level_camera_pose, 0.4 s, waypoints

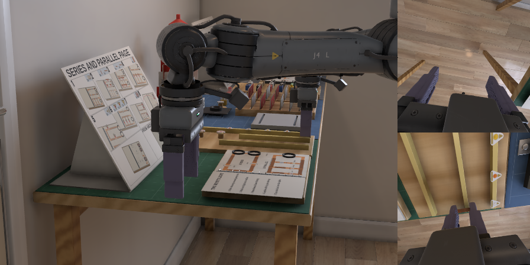R 292 418 1636, 0 100 0, 17 0 98, 24. L -25 319 936, 0 100 0, 20 0 98, 94. Base. Camera 466, 0 25 97, 100 0 0
R573605659500600500517500598024 L494580484500600500520500598094 B500500500

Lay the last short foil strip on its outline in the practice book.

R566602643500600500470500595022
